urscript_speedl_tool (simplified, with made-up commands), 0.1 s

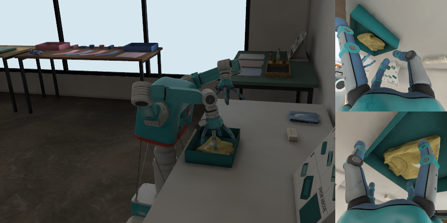R 202 682 1395, 20 98 -3, 27 -3 96, 126, tips 0 -72 123, 73 0 123, 0 71 123, -73 0 123. L 297 614 1731, -2 81 -58, 31 56 77, 15, tips 0 14 123, 94 0 110, 0 -14 123, -94 0 110. Base. Camera 781, -1 35 94, 100 4 0

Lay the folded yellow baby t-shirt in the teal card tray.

right: speedl(in_tool([0.012, 0.024, 0.000, 0.02, 0.01, -0.09]), a=5)
right: rq_move(0)
right: set_thumb([0.000, 0.025, -0.004])
right: set_index([-0.028, 0.000, 0.000])
right: set_middle([0.000, -0.025, -0.001])
right: set_ring([0.032, 0.000, -0.001])
left: speedl(in_tool([0.000, 0.000, 0.000, 0.00, 0.00, 0.00]), a=5)
left: rq_move(225)
left: set_thumb([0.000, 0.000, 0.000])
left: set_index([0.000, 0.000, 0.000])
left: set_middle([0.000, 0.000, 0.000])
left: set_ring([0.000, 0.000, 0.000])
set_base([0.000, 0.000, 0.00])
